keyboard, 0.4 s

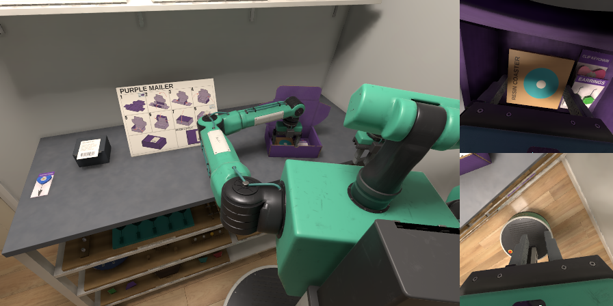R 518 596 635, -1 100 0, 100 1 -9, 30. L 294 723 870, 0 100 1, 100 0 1, 99. Base. Camera 747, 3 67 74, 100 -4 0

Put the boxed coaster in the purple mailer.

L> f6 z11
